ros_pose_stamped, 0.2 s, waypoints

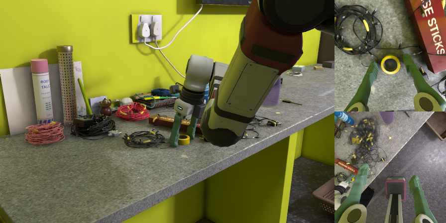R 620 -50 312, 22 12 -97, -31 -93 -18, 100. L 478 351 18, 15 19 -97, 77 -64 0, 62. Camera -392 372 355, 96 3 -29, 3 -100 0
right_pose: {position: {x: 0.6198, y: -0.0504, z: 0.3120}, orientation: {x: -0.978, y: 0.164, z: -0.100, w: 0.076}}
right_gripper: {position: 0.1000}
left_pose: {position: {x: 0.4780, y: 0.3513, z: 0.0177}, orientation: {x: -0.899, y: -0.420, z: -0.110, w: 0.053}}
left_gripper: {position: 0.0622}

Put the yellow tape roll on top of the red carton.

right_pose: {position: {x: 0.6195, y: -0.0502, z: 0.3114}, orientation: {x: -0.979, y: 0.162, z: -0.098, w: 0.075}}
left_pose: {position: {x: 0.4781, y: 0.3516, z: 0.0179}, orientation: {x: -0.898, y: -0.422, z: -0.114, w: 0.053}}
left_gripper: {position: 0.0222}
